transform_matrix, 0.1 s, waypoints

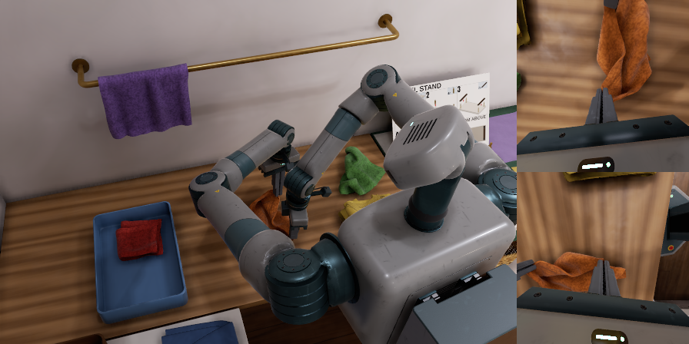R 463 18 863, 5 0 -100, -94 35 -5, 2. L 643 -16 863, -3 2 -100, -4 100 2, 3. Base. Camera -296 489 2099, 62 -29 -73, -42 -91 0
right matrix: -0.349 -0.936 0.049 0.463 -0.937 0.349 -0.004 0.018 -0.013 -0.048 -0.999 0.863; gripper: 0.002
left matrix: -0.999 -0.044 -0.026 0.643 -0.044 0.999 0.020 -0.016 0.026 0.021 -0.999 0.863; gripper: 0.003
base: 0.000 0.000 0.000

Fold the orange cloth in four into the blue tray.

right matrix: -0.543 -0.838 0.046 0.457 -0.839 0.544 0.005 0.021 -0.029 -0.036 -0.999 0.893; gripper: 0.000
left matrix: -0.999 -0.008 -0.049 0.643 -0.009 1.000 0.007 -0.013 0.049 0.007 -0.999 0.892
